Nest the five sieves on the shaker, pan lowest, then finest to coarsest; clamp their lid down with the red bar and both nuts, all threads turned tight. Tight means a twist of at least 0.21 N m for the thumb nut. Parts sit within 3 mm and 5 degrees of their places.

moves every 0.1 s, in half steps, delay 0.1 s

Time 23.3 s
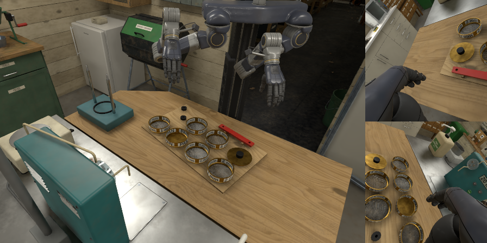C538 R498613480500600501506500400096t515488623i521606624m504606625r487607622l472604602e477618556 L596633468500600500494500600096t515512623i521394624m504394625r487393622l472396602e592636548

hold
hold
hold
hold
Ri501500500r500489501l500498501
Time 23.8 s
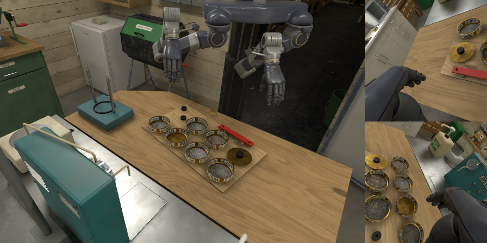C538 R497613480500600500506500400096t515488623i521606624m504606625r487607622l472604602e477618556 L596633468500600500494500600096t515512623i521394624m504394625r487393622l472396602e592636548

Ri502500500m501500500r500458494l502476507
Rm502500500r502436467l506446496
Ri502500500m502500500r503447447l507438468
Rr502475452l504460454
Rl502486464
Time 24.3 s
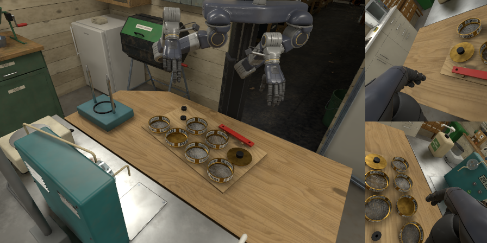C538 R498613481500600500506500400096t515488623i524605624m506606625r490539574l478538578e477618556 L596633468500600500494500600096t515512623i521394624m504394625r487393622l472396602e592636548

hold
Rt500501500i500499500m500499500r500500497l501501493
R501510490500502500500t500509501i500488501m500491500r500500499 L517502500500504500500
R501526473500504500500t500511501i500485501m500488500 L540502500500508500500
R501544449500508500500t500515501i500486500m500488500 L567502496500514500500
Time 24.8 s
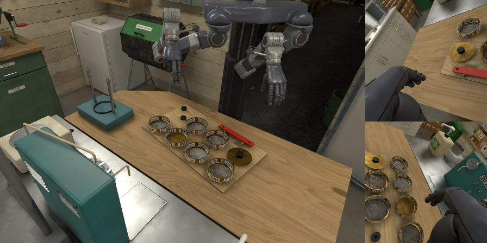C538 R497616478501600501505500400087t515495624i524595626m506599625r490540566l479539560e478619555 L600633468500600500497500600096t515512623i521394624m504394625r487393622l472396602e592636546

R501560432499512502500t500513500i500489500m500488500 L590502492500520500500
R500568423499514502500t500513500i500488500m500488500 L603502490500522500500e510490444
R499570419498514499500t500514500i500487500m500488500 L605502491499522502500e501468439
R499572419498514499500t500513500i500488500m500488500 L605500493500522500500e489442435
R499572421499514502500t500511500i500488500m500488500 L600500493500522500500e487424429
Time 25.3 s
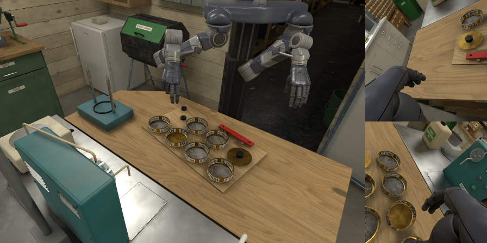C538 R497634456501600501492501400048t515515624i524576625m506581625r490540566l479539559e481626544 L627633465500600500517500599096t515512623i521394624m504394625r487393622l472396602e593630531

R497572420499516502500t500509500i500495500m500488500 L584502496500520500500e496426433
R497574420497516501500t500508500i500495500m500495500 L565502498501514498500e502444448
R498576427497512501500t500502500i500497500m500495500 L539502499499508497500e502466471
R499580438497510501500t500503500m500497500 L515502501
R500574460497508501500t500503499m500496499r500500499e519522481
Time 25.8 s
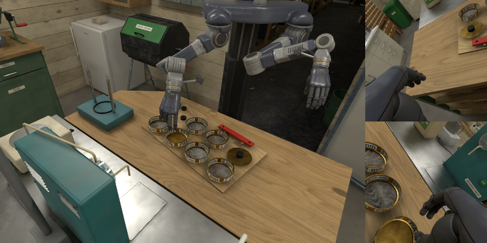C538 R496655436500600501480501402029t515524624i524568625m506569625r490540566l479539559e487632533 L641633464500600500528500596096t515512623i521394624m504394625r487393622l472396602e593616519

R499558480t501511498i499495499m500494498r500500497l500500498e513520498
R500536494498502499500t500503500i500498500m500498500r500500499l500499500e508514503
R502516501t500506499i500496499m500497499r500501499l500500499
Rt499495501i500503500m500502501r500500502l500500501
hold
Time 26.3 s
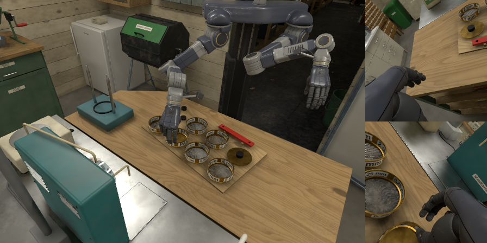C538 R496664433501600500478500402018t515531623i524564625m506565624r490540565l478539559e488635532 L641633464500600500528500596096t515512623i521394624m504394625r487393622l472396602e593617519

Ri500503501
hold
hold
R502498505 L502502505
L504502506
R501500503
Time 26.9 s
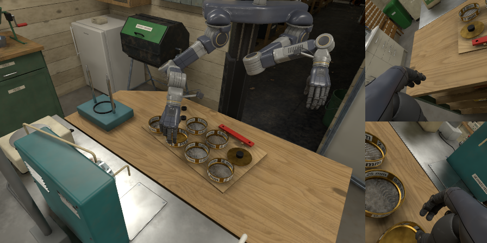C538 R496663433500600500478500402025t515527624i524567626m506567625r490540566l478539559e488635533 L642633465500600500528500596096t515512623i521394624m504394625r487393622l472396602e593617519

hold
hold
R502518501499500502500
R502536501
R502540501
R500536500
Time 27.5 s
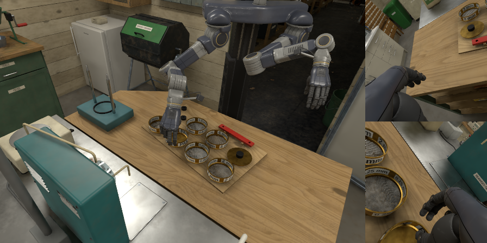C538 R496668433500600500478500402025t515527624i524567626m506567625r490540566l478539559e490638533 L642633465500600500528500596096t515512623i521394624m504394625r487393622l472396602e593617519

R501522503
L501502503
hold
R501500503
Rt500504500i500495500m500496500
Rt500505500i500494500
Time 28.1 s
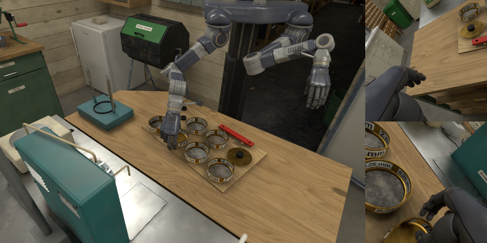C538 R496672433500600500478500402024t515527624i524566626m506566625r490540566l478539559e491639534 L642633465500600500528500596096t515512623i521394624m504394625r487393622l472396602e593617519

Ri500494500m500495500
Rt500504500i500494500m500495500
Rt500504500i500494500m500495500
Rt500504500i500494499m500495500
Rt500504500i500493499m500495500
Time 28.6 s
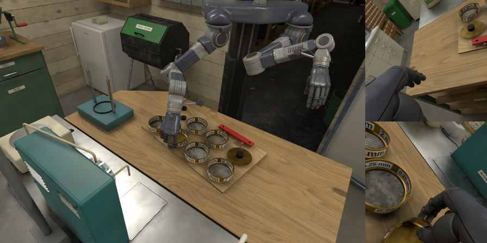C538 R496672433500600500478500402008t515534624i524556626m506558625r490540566l478539559e491639534 L642633465500600500528500596096t515512623i521394624m504394625r487393622l472396602e593617519

Rt500504500i500494500m500495500
Rt500504500i500497500m500495500
Rt500504500i500502500m500495500
Rt500501500i500501500m500499500
Rt502513495i498491497m500495497r500500499l501500499
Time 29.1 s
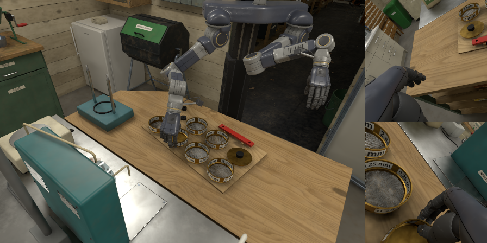C538 R496672433500600500478500402000t515538625i524554626m506553626r490540566l478539559e491639534 L642633465500600500528500596096t515512623i521394624m504394625r487393622l472396602e593617519

R501498503t503526488i496484494m499489493r500500497l501500497
R501494503t505535481i495480491m499484489
R501486503t505533482r500500497
R502474501t505533482i495481491m500484491r500500497l501501498
R502464501l501501498
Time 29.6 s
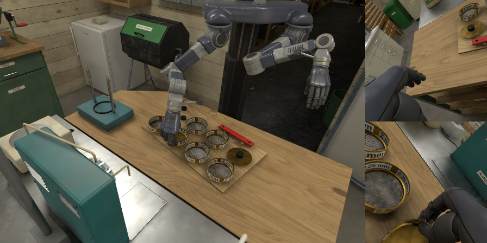C538 R496669433500600500478500402000t515540624i523551626m505551624r490540562l479539556e490638533 L642633465500600500528500596096t515512623i521394624m504394625r487393622l472396602e593617519

R503462503m500486492r500500497l501501498e487478493
R503464503t505534481r500500497l500500498
R501478503
Ri494483492r500501497l500500498
hold
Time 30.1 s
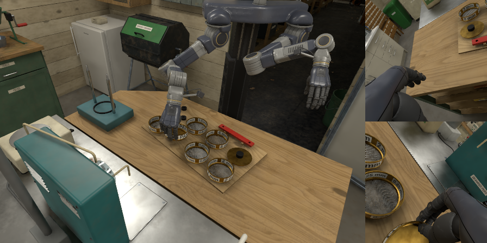C538 R496662433500600500478500402000t515540624i524550625m505551624r490540558l479540553e488634532 L642633465500600500528500596096t515512623i521394624m504394625r487393622l472396602e593617519

hold
R501498503i494482491r500501499l500501499
R501496504500502500500
R495482507500510500500
R488466515500516500500i494483491r499501499l500501499
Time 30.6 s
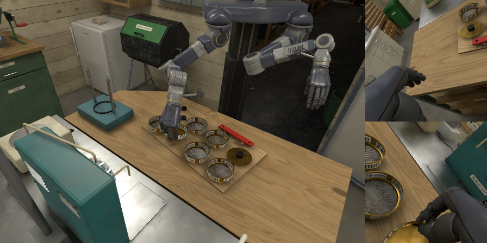C538 R496661433500600500475500403000t515540624i525549625m505551624r490541557l478541551e488634532 L642633465500600500528500596096t515512623i521394624m504394625r487393622l472396602e593617519

R471458534502518501500
R452458557502520501500
R438468571500516500500e484496558
R431482579500510500500e488502570
R428488582502508501500e494506570
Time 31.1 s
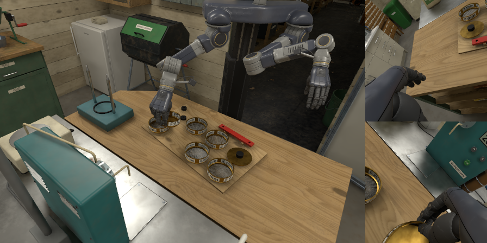C538 R480651451499600500460500408000t515540624i523550625m505551624r490542556l478542551e485633544 L642633465500600500528500596096t515512623i521394624m504394625r487393622l472396602e593617519

R430490581502506501500e501508568
R430492581500506500500e504506567
R430494583501506498500e506504566
R430494583503506499500e513514552
R428494582502506501500e524530528
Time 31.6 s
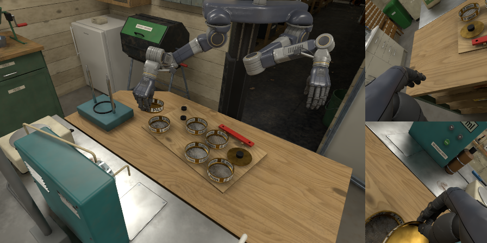C538 R461649471500600500455500411000t515540624i523550625m505551624r490542556l478542551e487636561 L642633465500600500528500596096t515512623i521394624m504394625r487393622l472396602e593617519

R429494581500506500500e528538510
R429492581502506501500e526532499
R427492580502506501500e519524490
R424494577e510514484
R417494570502504501500e497502478
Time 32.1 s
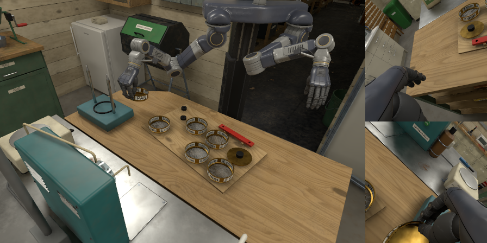C538 R440648492500600500451500413000t515540624i523550625m505551624r490542556l478542551e493644561 L642633465500600500528500596096t515512623i521394624m504394625r487393622l472396602e593617519

R413494558e486488469
R410494531e472470466
R411496504502498501500
R415498470502496501500
R421502442499494502500
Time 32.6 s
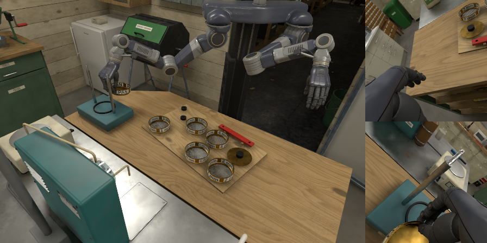C538 R413647496501600500452501412000t515540624i523550625m505551624r490542556l478542551e484633552 L642633465500600500528500596096t515512623i521394624m504394625r487393622l472396602e593617519

R434512430499494502500
R447518434501496503500
R465522456
R481522476
R493512491
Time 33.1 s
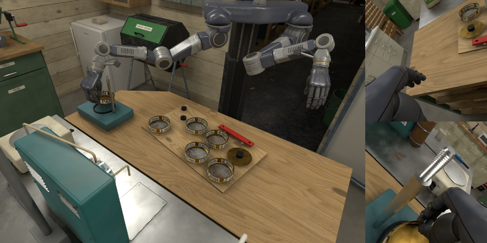C538 R403653483501600501454501411000t515540624i523550625m505551624r490542556l478542551e479620540 L642633465500600500528500596096t515512623i521394624m504394625r487393622l472396602e593617519

hold
R502498501499500502500t504534481m500487492r500501500
hold
hold
R501500498
